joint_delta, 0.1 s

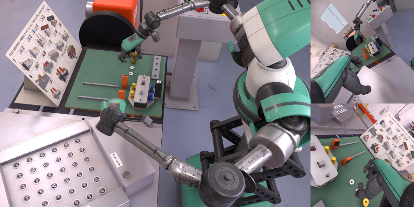R joints 121 73 -119 103 90 -44 8, 557 -314 92, -1 0 -100, 92 38 -1, 20, tips 16 22 107, 17 71 108, 7 44 74, -10 40 66, -21 39 59. L joints 100 47 -84 81 130 -67 -60, 561 116 178, 1 -21 -98, -4 98 -21, 67, tips 15 -6 125, 24 -88 126, 6 -88 125, -10 -40 66, -21 -39 59. Torso joints 201. Base. Camera 480 752 951, -4 -68 -73, -100 -2 7

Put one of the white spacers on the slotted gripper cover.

R451486485473526562426501t500500500i500498499m500500500r500500499l500500500 L500500500500500500500501t500500500i500500500m500500500r500500500l500500499 B500500500
